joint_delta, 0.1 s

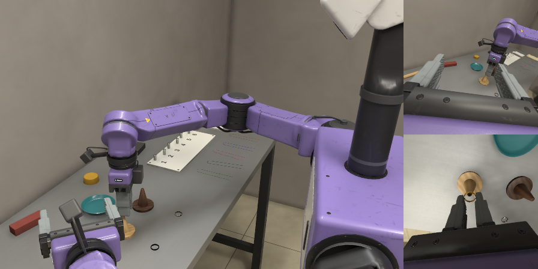R joints 90 32 94 86 51 116 2, 552 -120 76, 0 0 -100, 23 -97 0, 20. L joints 146 79 32 129 32 -10 68, 512 147 252, 60 -80 -7, -80 -60 0, 94. Torso joints 665. Camera 173 667 683, 21 -88 -43, -97 -25 3

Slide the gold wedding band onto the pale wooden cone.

R493500499500498493504494
